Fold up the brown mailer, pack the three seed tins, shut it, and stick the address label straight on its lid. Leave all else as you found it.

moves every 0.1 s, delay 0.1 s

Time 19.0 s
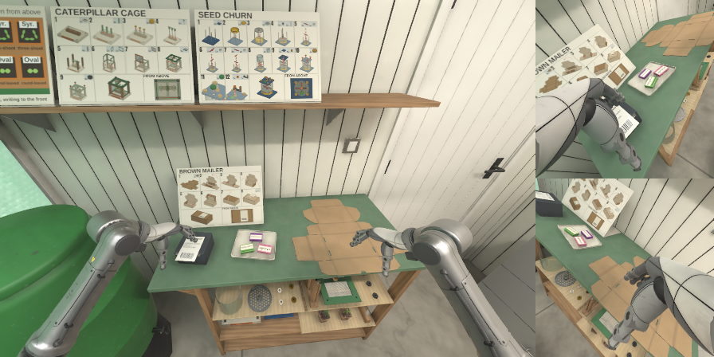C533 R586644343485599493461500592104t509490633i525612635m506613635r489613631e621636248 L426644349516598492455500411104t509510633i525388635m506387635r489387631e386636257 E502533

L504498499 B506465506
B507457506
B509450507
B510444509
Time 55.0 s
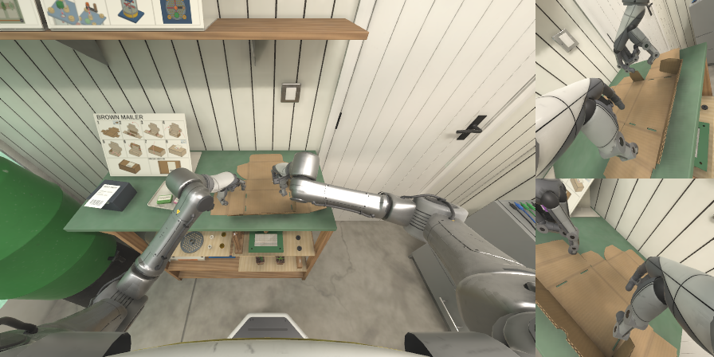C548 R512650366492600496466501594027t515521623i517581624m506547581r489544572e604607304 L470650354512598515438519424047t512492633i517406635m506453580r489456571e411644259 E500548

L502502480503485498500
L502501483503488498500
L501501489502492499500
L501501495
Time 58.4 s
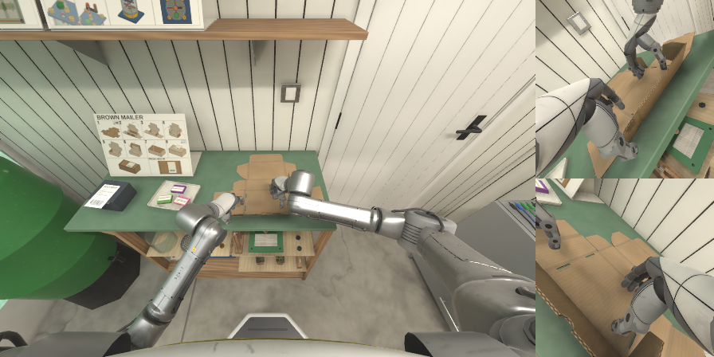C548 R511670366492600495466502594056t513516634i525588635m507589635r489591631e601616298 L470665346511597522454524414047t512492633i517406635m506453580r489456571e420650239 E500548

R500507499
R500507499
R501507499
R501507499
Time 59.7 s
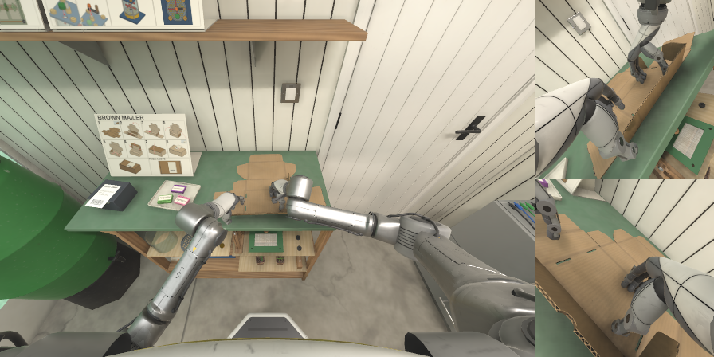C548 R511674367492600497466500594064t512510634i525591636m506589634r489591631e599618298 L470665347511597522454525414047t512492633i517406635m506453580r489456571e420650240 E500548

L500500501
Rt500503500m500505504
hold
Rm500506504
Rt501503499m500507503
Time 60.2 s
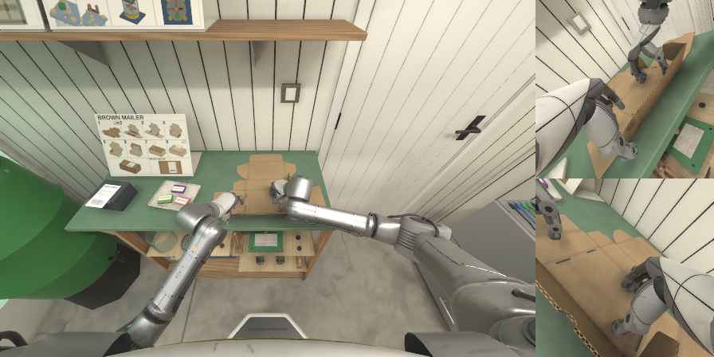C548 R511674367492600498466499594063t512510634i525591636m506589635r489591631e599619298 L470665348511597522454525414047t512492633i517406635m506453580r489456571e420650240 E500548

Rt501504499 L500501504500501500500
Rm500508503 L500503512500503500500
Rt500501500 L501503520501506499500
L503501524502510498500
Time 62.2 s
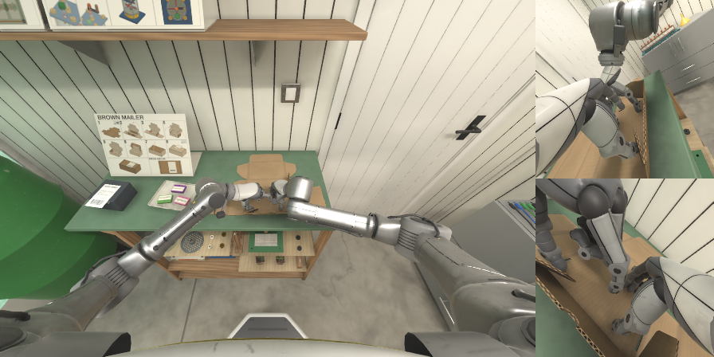C548 R511674367492600499466499594063t512511634i525591636m506589635r489591631e600619297 L495664354536593512411537473046t512491633i517406635m506453580r489456571e402634276 E500548

Rm500516503 L502500499499501500500
hold
hold
Rm500516503
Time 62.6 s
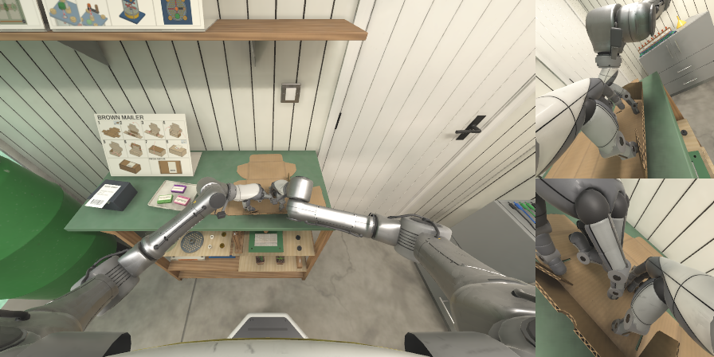C548 R511674367492600499466499594063t512510634i525591636m506589635r489591631e600619297 L496664354536593511411537473045t512491633i517406635m506453580r489456571e402634276 E500548

Rm500517503 L500500500t500500501
L500501500t500501500
Rt500498501
hold
Rm500518503
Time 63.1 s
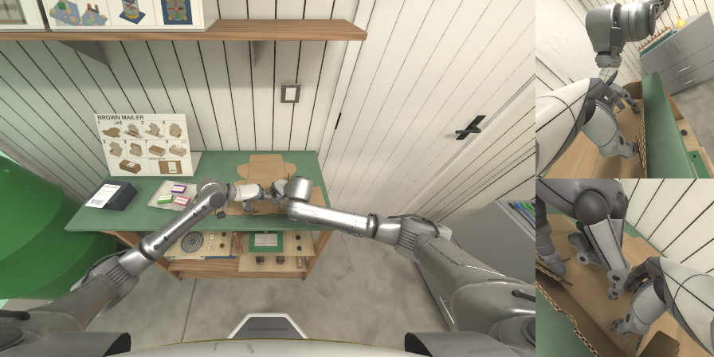C548 R511674367492600498466499594063t512511635i525591636m506590635r489591631e600619298 L496664354536593511411537473045t512491633i517406635m506453580r489456571e402634276 E500548

Rt499497500m500514503 Lt500501500
Rt500505499i500496500m500502501 L500500501t500500499i500501499
Rt500513499i500492500m500498500 L495498506500497500500t501497495i500505495
Rt501519498i499490499m500496500 L490496513500495500500t502493492i500508492
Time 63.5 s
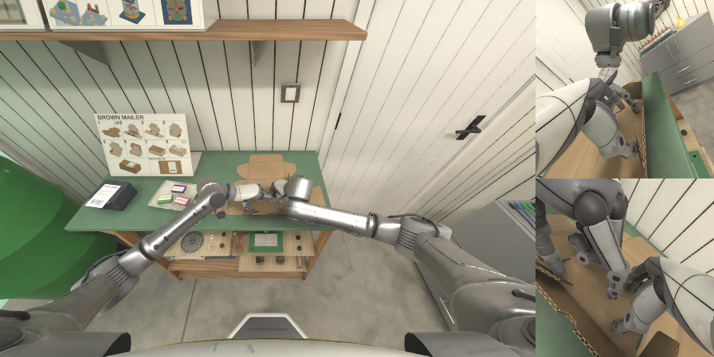C548 R511674367492600498466499594061t512510634i525586636m506589634r489591631e600618298 L495663355535593511412537472043t512489631i517409633m506453580r489456571e402634276 E500548

Rt501516499i500496500m500497501 L485495516500493500500t502491491i500509491
Rt500510499i500502500m500498501 L482494515500492500500t501495495i499504495
Rt499502499i500505500m500499501 L479493512500491500500t501498497i500504497
Rt499500500i500505500m500500501 L477490509500491500500t500499499
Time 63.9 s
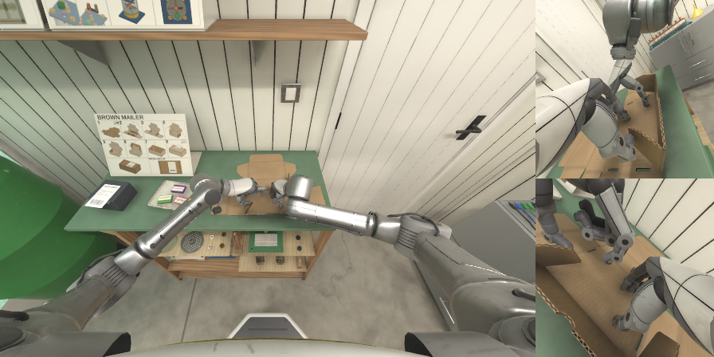C548 R511674367492600497466500594053t513517634i524584635m507589633r489591631e600618298 L487661361534593515416537462031t514482623i516417624m506453580r489456571e399633275 E500548

Rt499499500i500504500 L474482507499491502500
Rt499498501i500504501m500501502 L471475506498491503500t500498500
Rt499497500i500504500 L463481507496493504500t500497501i501505499m500500499r500500499e483489500
L454495506493496503500t500501500i500500501m500501500r501500500e478485501
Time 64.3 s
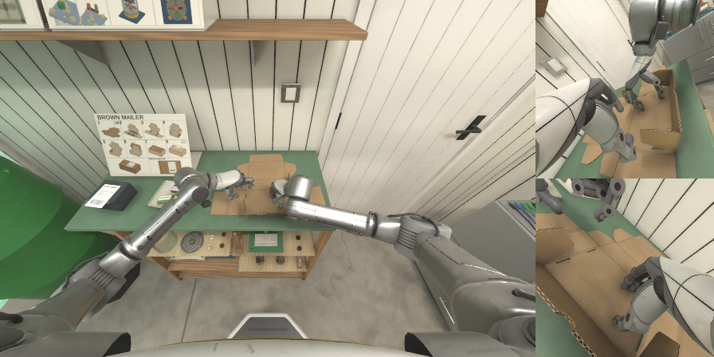C548 R511674367492600497466500594054t513517634i524586635m507589634r489591631e600618298 L473653365528595516420533450027t515480623i517421623m506453580r489456571e393630273 E500548

Rt499496500 L450504507492497503500t500500499i500501500
L449506506492498503500t500500499i499498500m500500501
L450508506491498503500t500499500r499500500
Rt499496501 L453513506492498503500
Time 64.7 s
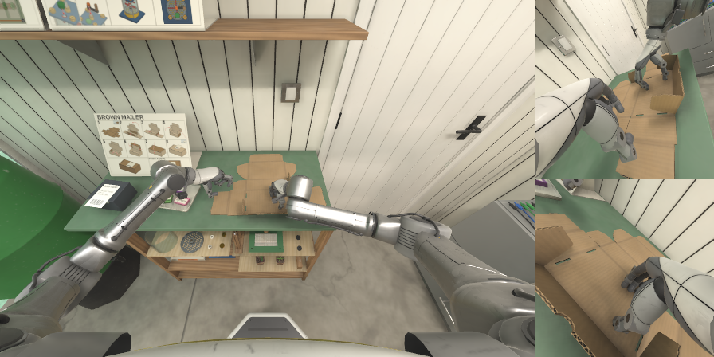C548 R511674367492600497466500594056t513516633i524589635m507588633r489591631e600618298 L451655367524597505421523443027t515480622i517420623m506453581r490456571e382622273 E500548

L465524504494499502500
Rm500502502 L481536502496499501500
L493535501
L500526499500500501500
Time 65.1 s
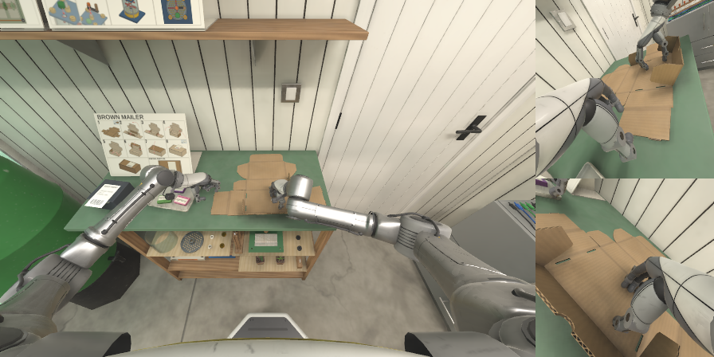C548 R511674367492600497466500594056t513516634i524589635m507588633r489591631e600618298 L440669368523597499421518441027t515480622i517420623m506453581r489456571e382621272 E500548

Ri501501500 L502514499
hold
hold
hold
hold
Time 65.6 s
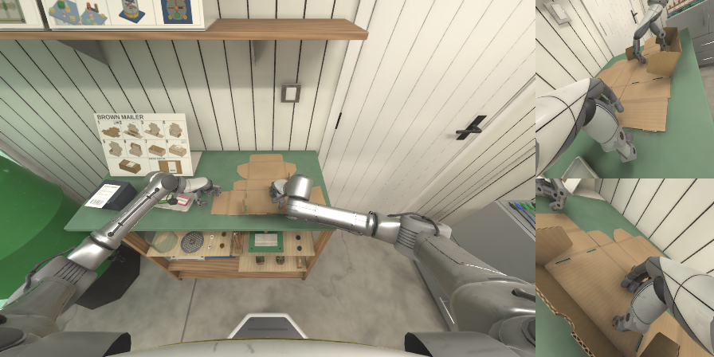C548 R511674367492600497466500594057t513516634i525590635m507588633r489591631e600618298 L440672368522597499421518441027t515480622i517420623m506453581r489456571e383623272 E500548

hold
L501499499
hold
L501499500
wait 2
L503507500
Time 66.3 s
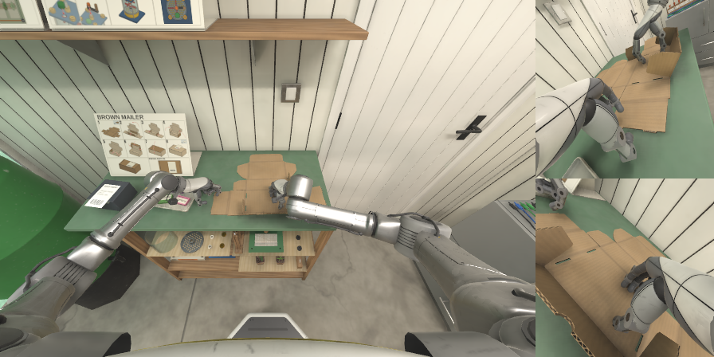C548 R511674367492600497466500594057t513516634i525590635m507588633r489591631e600618298 L440672368522597499421518441027t515480622i517420623m506453581r489456571e383623272 E500548

L505513500
L506511500
L506505500
L507501500
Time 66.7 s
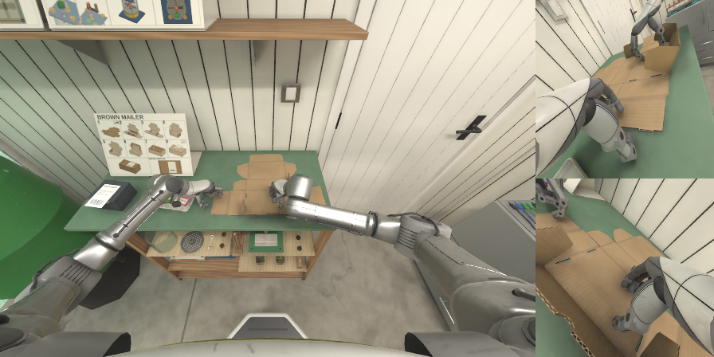C548 R511674367492600497466500594057t513516634i525590635m507588633r489591631e600618298 L442676368522597499421518441027t515480622i517420623m506453581r489456571e385624272 E500548

L509500500
L509500500
L507500500
L504499500
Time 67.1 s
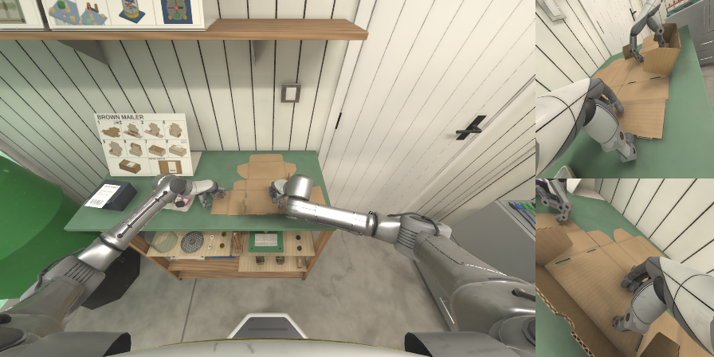C548 R511674367492600497466500594057t513516634i525590635m507588633r489591631e600618298 L445676368522598499421517441027t515480622i517420623m506453581r489456571e386625273 E500548

L502498500
L501497500t500499500
L501495500t500498500
L502491500
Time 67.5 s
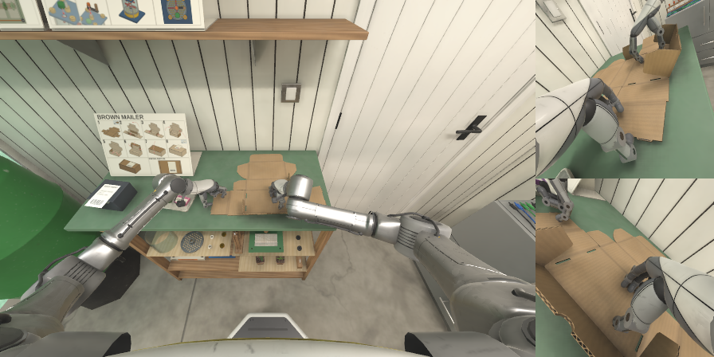C548 R511674367492600497466500594057t513516634i525590635m507588633r489591631e600618298 L445675368522597499421518441028t515480622i517420623m506453581r489456571e386625273 E500548

L503488500
L504487500
L505487500t501497499
L507487500
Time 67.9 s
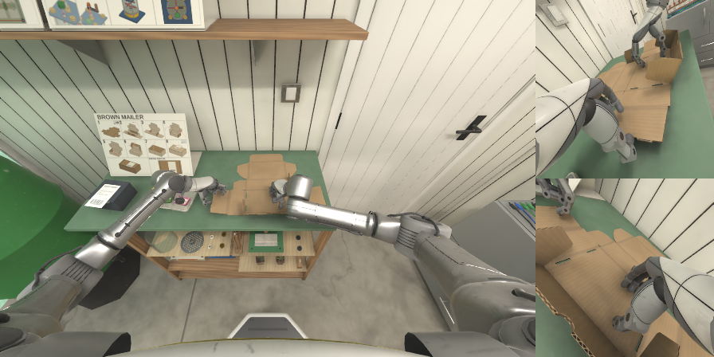C548 R512674367492600497466501594057t513516634i525590635m507588633r489591631e600618298 L446670368522598499421518441029t514481622i517420623m506453581r489456571e385623274 E500548

L508487500
L509488500t501495500
L511489500
L512490500t501494500
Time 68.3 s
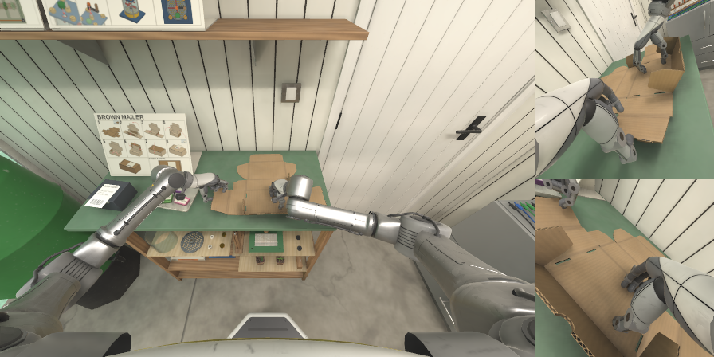C548 R512674367492600497466501594057t513516634i525590635m507588633r489591631e600618298 L449665368522598499421517441029t514482622i517420623m506453581r489456571e385623275 E500548

L512491500
L505490499t501493499
L495491499t501493499
L482503499
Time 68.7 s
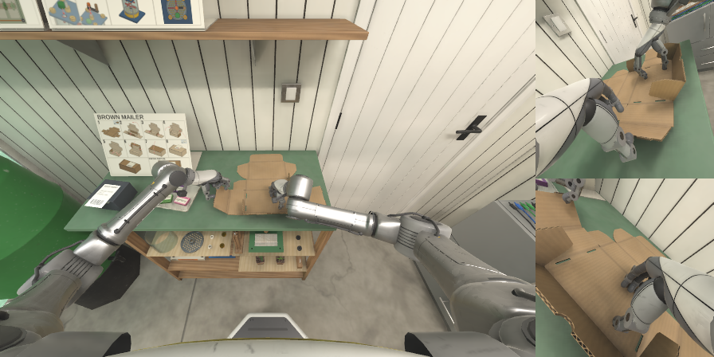C548 R511674367492600497466500594057t513516634i525590635m507588633r489591631e600618298 L450661368522598499421517441025t515478622i517420623m506453581r489456571e384622276 E500548

L474518499
L477532499t500501500e502506492
L486535500t499503500
L494514502t499504500
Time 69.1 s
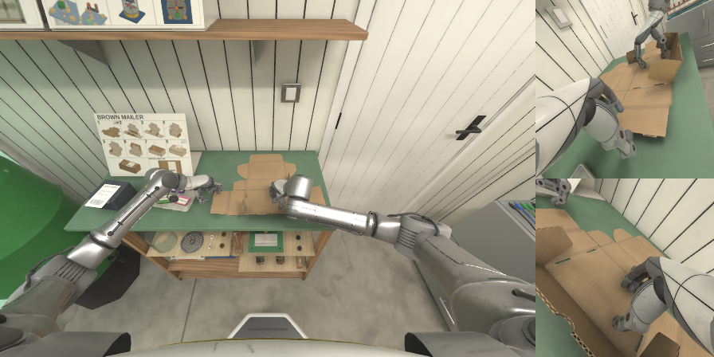C548 R512674367492600497466501594057t513516634i525590635m507588633r489591631e600618298 L441672368523597499421518441024t515476622i517420623m506453581r489456571e384623272 E500548

L499489505
L506477514
L513476524
L521485532
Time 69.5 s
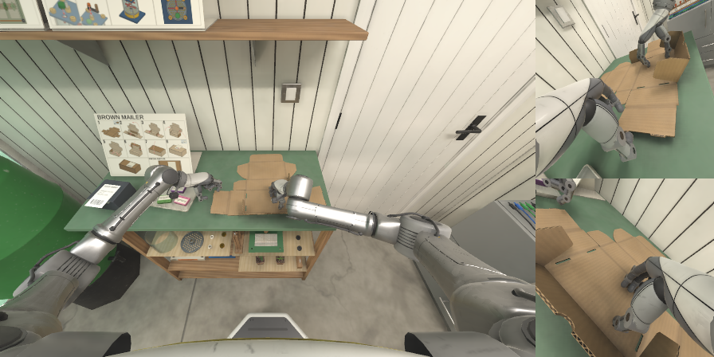C548 R512674367492600497466500594057t513516634i525590635m507588633r489591631e600618298 L443665374523597499421518441026t515479622i517420623m506453581r489456571e385621279 E500548

L526495537
L528499539
L527500538
L525507532
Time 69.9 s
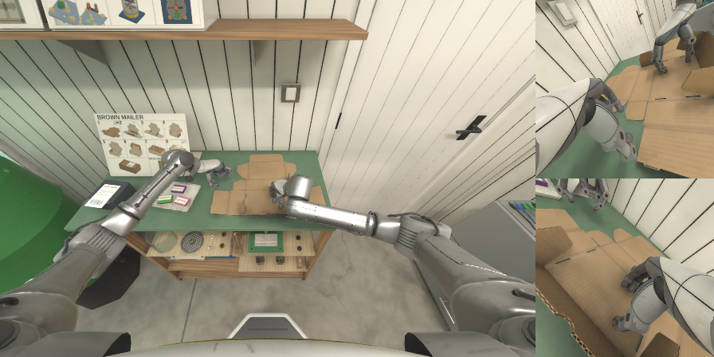C548 R511674367492600497466500594057t513516634i525590635m507588633r489591631e600618298 L454665391523597498421517441027t515479622i517420623m506453581r489456571e398617295 E500548

L521514525
L513518514
L506517504
L502510500
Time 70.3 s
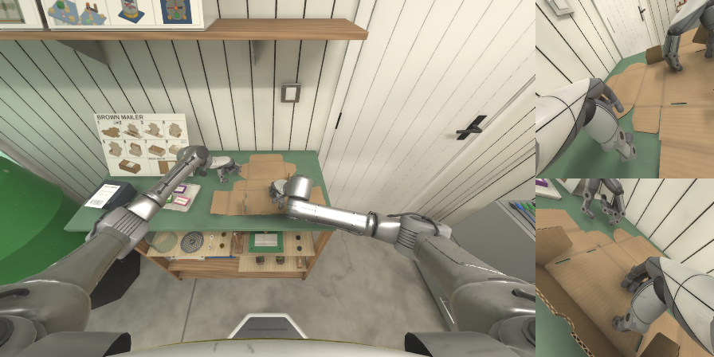C548 R511674367492600497466500594057t513516634i525590635m507588633r489591631e599618297 L460671398523597499421517441027t515479622i517420623m506453581r489456571e407617301 E500548

L501504499
hold
hold
L502506500
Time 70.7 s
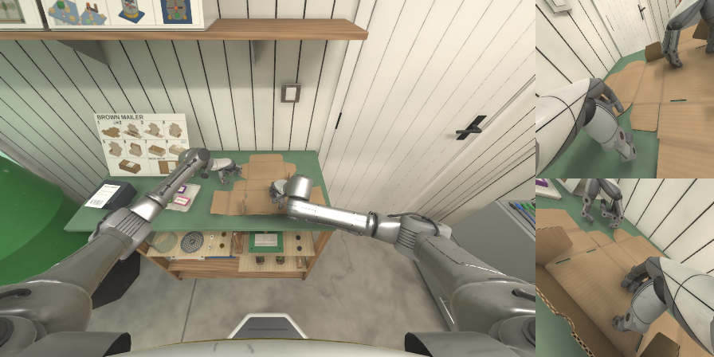C548 R511674367492600497466500594057t513516634i525590635m507588633r489591631e600618297 L460672398522597499421518441027t515479622i517420623m506453581r489456571e407617301 E500548

L503512500
L504510500
L505505499
L508501499
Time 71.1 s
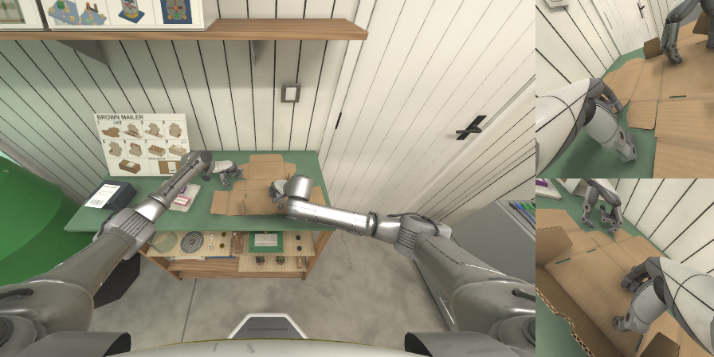C548 R511674367492600497466500594057t513516634i525590635m507588633r489591631e600618297 L462676398522597499421518441027t515479622i517420623m506453581r489456571e410618302 E500548

L509500500
L508500500t500500501
L506500500
L504499499
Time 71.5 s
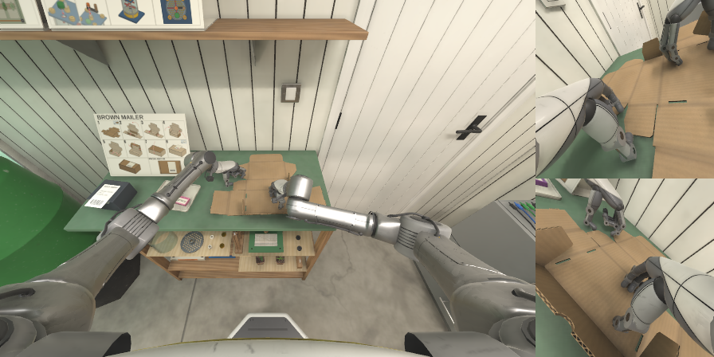C548 R511674367492600497466500594057t513516634i525590635m507588633r489591631e600618298 L465676398522598499421517441027t515480622i517420623m506453581r489456571e411619302 E500548

L502498499
L501497499
L501496499
L502492499
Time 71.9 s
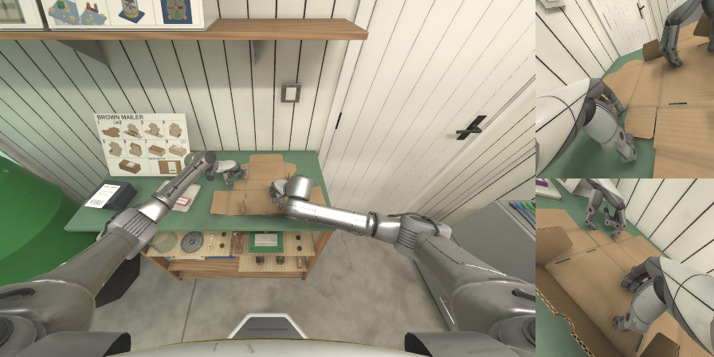C548 R511674367492600497466500594057t513516634i525590635m507588633r489591631e600618297 L465675398522597499421517441028t515481623i517420623m506453581r489456571e411618302 E500548

L503489500
L504488500t501497499
L505488500
L506489500t501496499
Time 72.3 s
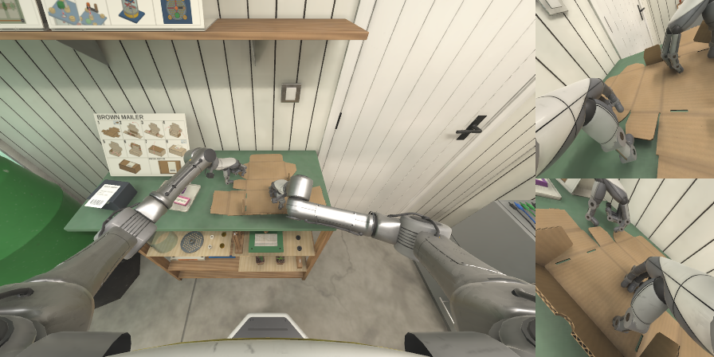C548 R511674367492600497466500594057t513516634i525590635m507588633r489591631e600618297 L466670398522598499421517441027t515479622i517420623m506453581r489456571e410618302 E500548

L506489500t500499500
L506490500t500501500
L506490500
L500490499
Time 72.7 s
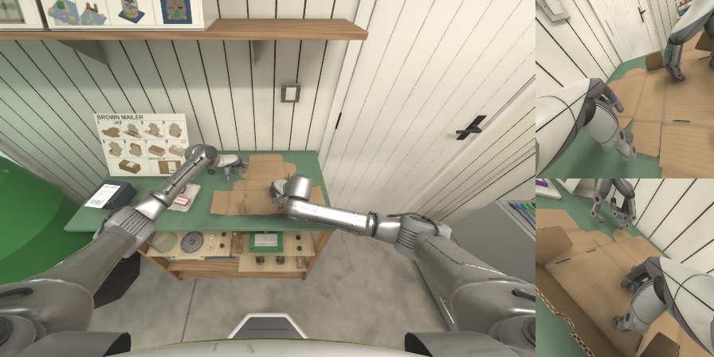C548 R511674367492600497466500594057t513516634i525590635m507588633r489591631e600618297 L469666398522597499421518441026t515479622i517420623m506453581r489456571e410617303 E500548

L492491499
L484502499
L479515499
L484524499
